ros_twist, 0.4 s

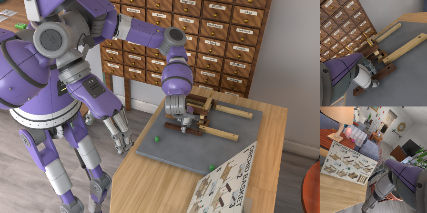R 491 -219 434, 0 0 -100, 100 0 0, 96, tips 15 -12 123, 21 106 124, 4 106 125, -13 107 122. L 406 282 32, 0 0 -100, 25 -97 0, 13, tips 15 -32 125, 24 -61 125, 6 -60 126, -10 -40 64. Base. Camera 882 -581 927, -45 64 -63, 81 59 3

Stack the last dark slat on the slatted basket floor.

right_twist: {linear: {x: 0.000, y: 0.000, z: 0.000}, angular: {x: 0.00, y: 0.00, z: 0.00}}
right_gripper: {position: 0.096}
right_thumb: {thumb_x: 0.000, thumb_y: 0.000, thumb_z: 0.000}
right_index: {index_x: 0.000, index_y: 0.000, index_z: 0.000}
right_middle: {middle_x: 0.000, middle_y: 0.000, middle_z: 0.000}
right_ring: {ring_x: 0.000, ring_y: 0.000, ring_z: 0.000}
left_twist: {linear: {x: -0.012, y: 0.048, z: 0.163}, angular: {x: 0.00, y: 0.00, z: 0.00}}
left_gripper: {position: 0.001}
left_thumb: {thumb_x: 0.000, thumb_y: 0.000, thumb_z: 0.000}
left_index: {index_x: 0.000, index_y: 0.000, index_z: 0.000}
left_middle: {middle_x: 0.000, middle_y: 0.000, middle_z: 0.000}
left_ring: {ring_x: 0.000, ring_y: 0.000, ring_z: -0.010}
cmd_vel: {linear: {x: 0.000, y: 0.000}, angular: {z: 0.000}}
